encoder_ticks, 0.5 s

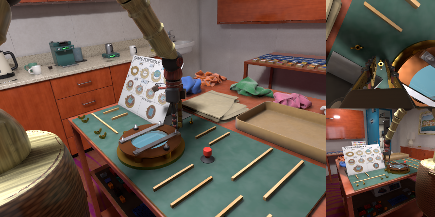R joints -7 31 35 78 0 35 61, 644 76 36, 0 0 -100, -81 -59 0, 27. Torso joints 258. Base. Camera 109 -586 487, 53 75 -40, 79 -61 -8
1969,2404,2451,2934,2051,2445,2738,27,258,0,0,2048

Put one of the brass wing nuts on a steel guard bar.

1969,2408,2452,2932,2050,2443,2739,0,258,0,0,2048
